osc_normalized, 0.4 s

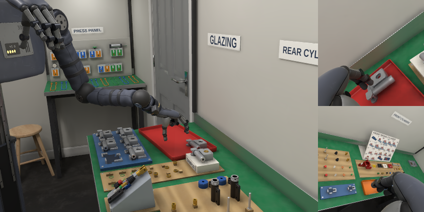R 460 -217 511, 0 0 -100, 100 0 0, 96, tips 15 -12 123, 21 106 124, 4 106 125, -13 107 122, -28 104 102. L 536 390 78, 13 15 -98, -68 -70 -20, 83, tips 15 2 125, 24 -95 126, 7 -95 126, -10 -40 66, -22 -39 59. Base. Camera 1046 -774 566, -43 86 -27, 90 44 -3

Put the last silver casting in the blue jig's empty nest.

[0.000, 0.000, 0.000, 0.000, 0.000, 0.000, -1.00, 0.000, 0.000, 0.000, 0.000, 0.000, 0.000, 0.000, 0.000, 0.000, 0.000, 0.000, 0.000, 0.000, 0.000, 0.000, 0.392, 0.372, -0.082, 0.009, -0.011, 0.056, -0.73, 0.000, 0.000, 0.000, 0.000, 0.000, 0.000, 0.000, 0.000, 0.000, 0.000, 0.000, 0.000, 0.000, 0.000, 0.000, 0.000, 0.000, 0.000]
